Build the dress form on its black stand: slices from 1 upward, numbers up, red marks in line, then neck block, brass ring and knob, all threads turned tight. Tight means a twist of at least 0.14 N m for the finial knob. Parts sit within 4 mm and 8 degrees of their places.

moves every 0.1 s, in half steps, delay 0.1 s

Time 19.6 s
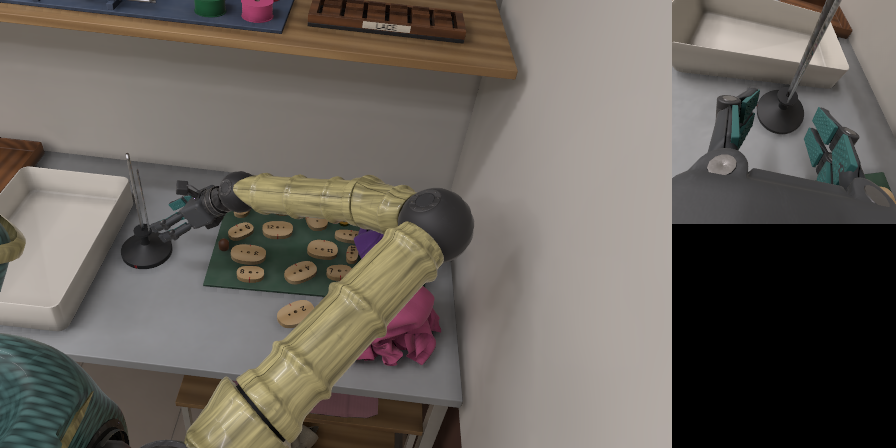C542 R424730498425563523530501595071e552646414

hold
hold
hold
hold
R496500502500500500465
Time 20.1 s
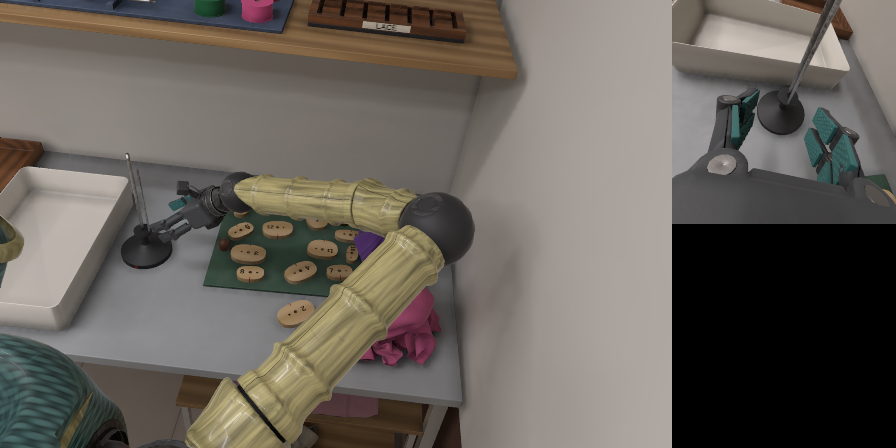C542 R424730498425562522529501596071e553648414

R487502505
R470504513500498500500
R455506521
R445510526500498500500
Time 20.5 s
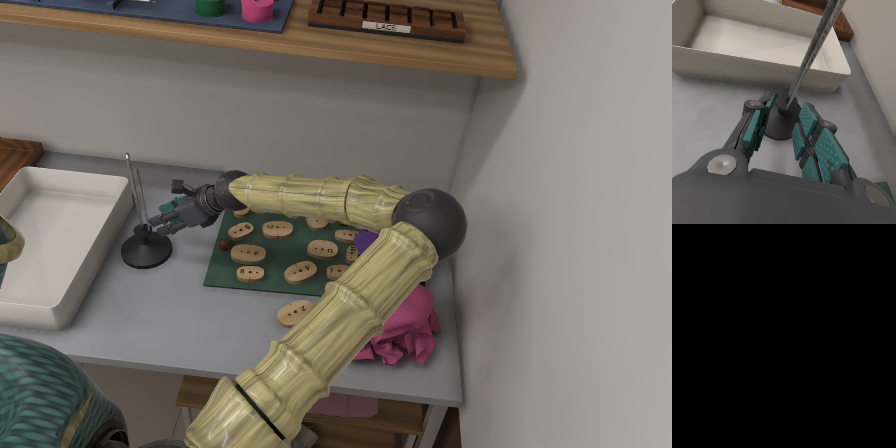C542 R419730500425562522528501596036e551648417

R439510527500496500500
R445506524
R456504515
R471500507
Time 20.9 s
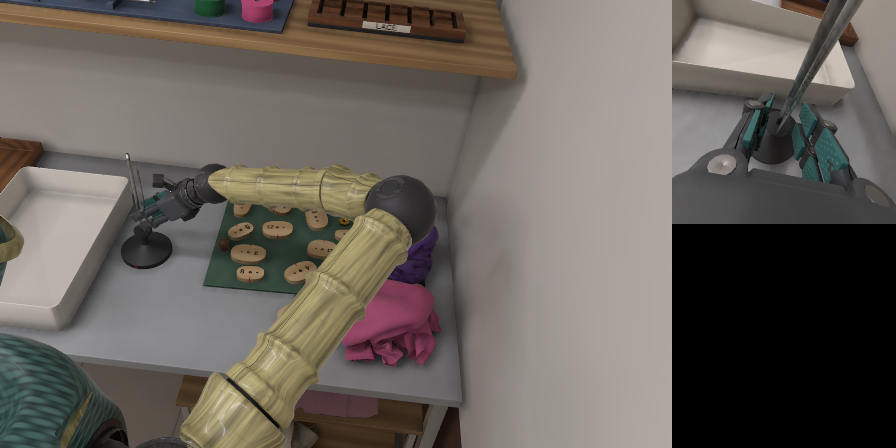C542 R407732506424562520526501596036e541650426

R485498504502500500500
R494498503
hold
hold
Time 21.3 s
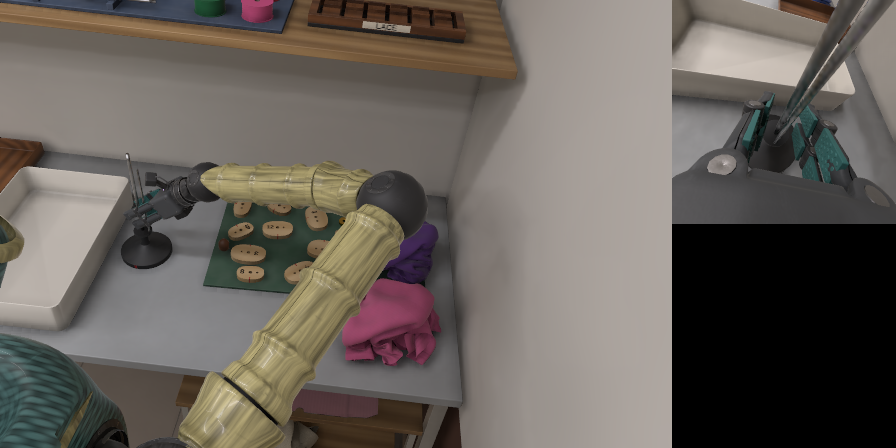C542 R404732506424562520526501596036e537650428

hold
R500500500500500500464
hold
hold
hold
